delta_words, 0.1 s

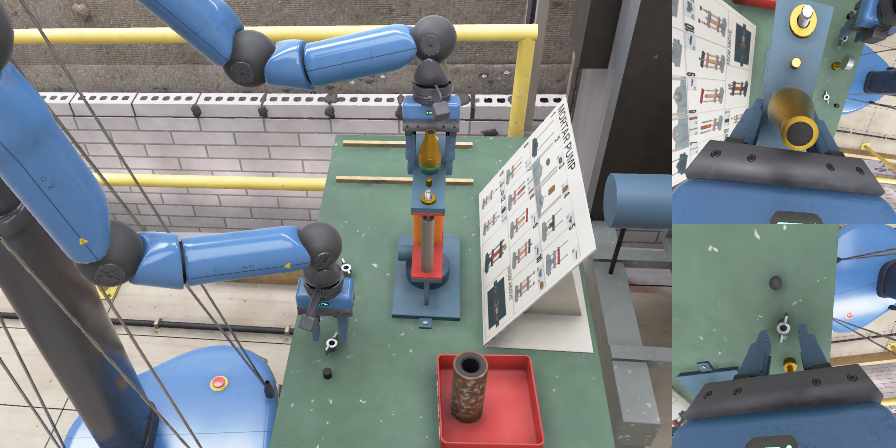R -89 1001 779, 0 100 0, -100 0 10, 40. L 107 776 961, -3 97 -25, -99 0 13, 56. Base. Camera 1048, -5 68 73, 100 8 0

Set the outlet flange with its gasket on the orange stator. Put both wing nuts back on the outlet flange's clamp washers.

R right 0 L left 1 down 4 tipaway 0 close 15 B500500500
